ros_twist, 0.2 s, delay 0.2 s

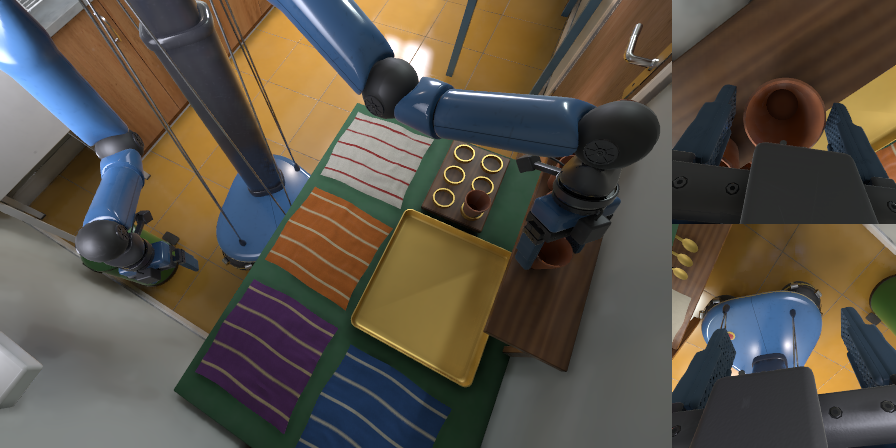R 428 -170 81, 0 0 -100, 0 -100 0, 94. L 663 562 268, 34 1 -94, 2 -100 0, 79. Base. Camera 727 216 796, -38 3 -92, 27 96 -8

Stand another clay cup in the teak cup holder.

right_twist: {linear: {x: 0.000, y: 0.000, z: 0.000}, angular: {x: 0.00, y: 0.00, z: 0.00}}
right_gripper: {position: 0.094}
left_twist: {linear: {x: 0.000, y: 0.000, z: 0.000}, angular: {x: 0.00, y: 0.00, z: 0.00}}
left_gripper: {position: 0.074}
cmd_vel: {linear: {x: 0.000, y: 0.000}, angular: {z: 0.00}}
